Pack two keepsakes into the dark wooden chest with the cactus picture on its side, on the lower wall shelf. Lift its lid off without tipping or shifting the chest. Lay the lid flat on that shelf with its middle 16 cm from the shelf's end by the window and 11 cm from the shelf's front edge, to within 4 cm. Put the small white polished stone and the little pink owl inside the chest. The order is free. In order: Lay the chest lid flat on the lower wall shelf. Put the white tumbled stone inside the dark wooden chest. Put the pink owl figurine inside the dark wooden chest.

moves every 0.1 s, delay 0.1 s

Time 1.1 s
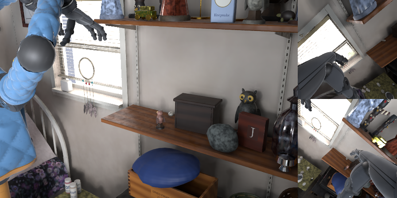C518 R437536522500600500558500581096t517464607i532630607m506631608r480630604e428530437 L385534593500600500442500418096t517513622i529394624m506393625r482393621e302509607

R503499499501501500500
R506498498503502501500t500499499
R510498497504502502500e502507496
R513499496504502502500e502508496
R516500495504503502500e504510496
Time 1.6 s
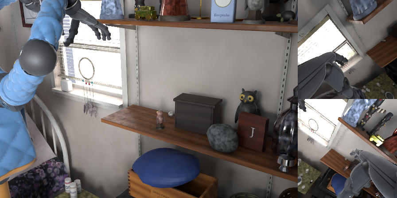C518 R442536521497600504560498580096t517463607i532630607m506631608r479631604e429532436 L385533593500600500442500418096t517513622i529394624m506393625r482393621e302509607

R520501495505504502500e506513496
R523502495506504503500e507515496
R525504494506504503500e507516497
R527506494506505504500e508518497
R530508495506505504500e510519499
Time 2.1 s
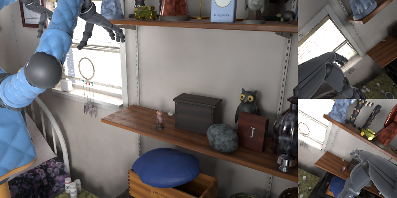C518 R455538519492599515566494575096t517463607i532630607m506631608r479631604e432540433 L385534593500600500442500418096t517513622i529394624m506393625r482393621e302509607

R532511496506505504500e511520500
R533515497505505504500e511521501
R534518498505505504500e512522503
R534521501505505504500e513522505
R534523504504504504500e514522507
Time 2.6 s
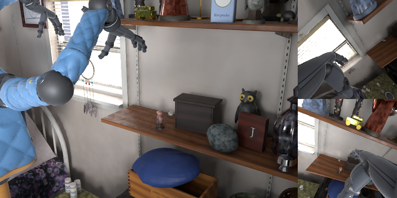C518 R474547518485595527574492567096t517463607i532630607m506631608r479631604e438551434 L385534593500600500442500418096t517513622i529394624m506393625r482393621e302509607

R533527506502503504500e515521510
R532529510501503503500e516521513
R530531514500503502500e516519515
R528532517499502502500e517518517
R525533520498501501500e516515519
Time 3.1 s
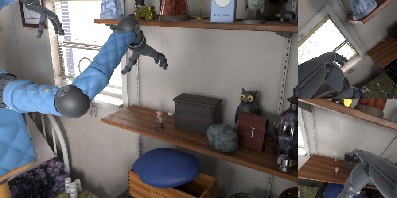C518 R493563524480593531578496563096t517463607i532630607m506631608r479631604e447563440 L385534593500600500442500418096t517513622i529394624m506393625r482393621e302509607

R523533523497501500500
R521532524495500499500
R518530526494499498500e515508525 Le503500499
R516528527493499497500e512503525
R517527529492499494500e513499528 Le502500500
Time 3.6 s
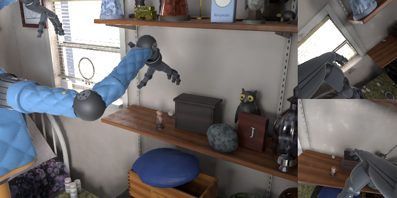C518 R506581537480595524578501563096t517463607i532630607m506631608r479631604e455570452 L385534594500600500442500418096t517513622i529394624m506393625r482393621e302509607

R515525527491499494500e510498528
R513519524491498493500e509497527
R512515522491498491500e508494526 Le502500500
R513511519490498490500e506491525
R513507517490498490500e506489526
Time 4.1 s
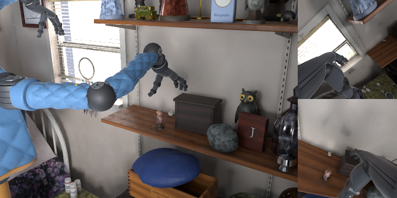C518 R515594550493600506575502566096t517463607i532630607m506631608r479631604e461568467 L385534594500600500442500418096t517513622i529394623m506393625r482393621e302508607

R513503515490498489500e503488522
R513499512490498488500e503487522
R513495508490499488500e502488520
R513492506490499488500e501487519
R513491504491499488500e500485517
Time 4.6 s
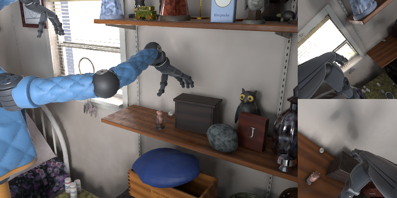C518 R525594557514598486573499568096t517463607i532630607m506631608r479631604e463562479 L385533593500600500442500418096t517513622i529394624m506393625r482393621e302509607

R513489502491499489500e499486516
R512487500492500490500e498487513
R510487499492500490500e498488512
R509487498493500491500e498489510
R508488497494500492500e498490509
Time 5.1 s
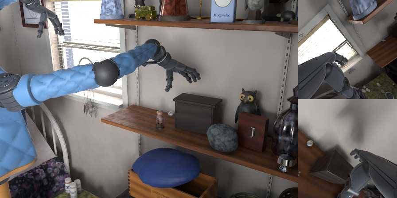C518 R533589557533590471572496569096t517463607i532630607m506631608r479631604e462554486 L385534593500600500442500418096t517513622i529394624m506393625r482393621e302509607

R506488497495500493500
R505489497495500495500
R503491498496500496500
R501494499498500497500
R499496499
